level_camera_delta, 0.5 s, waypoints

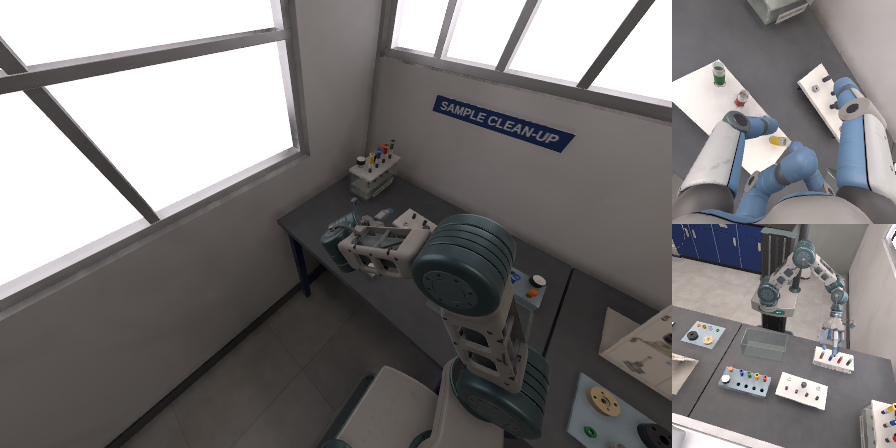R 134 594 458, 40 75 52, 79 -1 -61, 30, tips 0 -24 157, 94 0 158, 0 25 158, 24 0 98. Base. Camera 733, 0 76 65, 100 0 0

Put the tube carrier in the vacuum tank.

R457496520451512544499t500500500i499500499m500500500r500500500 B500500500
